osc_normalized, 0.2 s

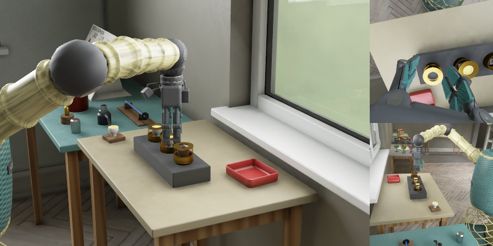R 668 -10 147, 0 -1 -100, 11 99 -1, 65. Camera 579 -1669 746, 7 94 -32, 100 -8 -1

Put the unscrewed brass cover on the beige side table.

[0.140, 0.045, -0.098, 0.003, 0.002, -0.052, -0.42]
